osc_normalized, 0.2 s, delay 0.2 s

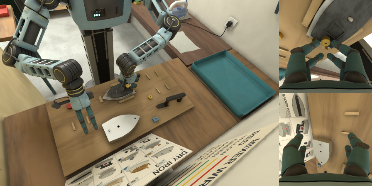R 534 -269 934, 43 -3 -90, -90 -2 -43, 112, tips 19 -64 131, 19 64 131, -19 64 131, -19 -64 131. L 394 6 871, -19 22 -96, -76 -65 0, 27, tips 19 21 131, 19 -22 131, -19 -12 128, -19 11 128. Base. Camera 803 -249 1507, -42 36 -83, 49 86 13

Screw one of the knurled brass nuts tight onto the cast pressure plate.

[0.000, 0.000, 0.000, 0.000, 0.000, 0.000, -0.99, 0.000, 0.000, 0.000, 0.000, 0.000, 0.000, 0.000, 0.000, 0.000, 0.000, 0.000, 0.000, -0.001, -0.005, -0.016, 0.000, 0.000, 0.000, 0.51, 0.000, 0.000, 0.000, 0.000, 0.000, 0.000, 0.000, -0.006, 0.002, 0.000, 0.013, 0.003, 0.000, 0.000, 0.000]
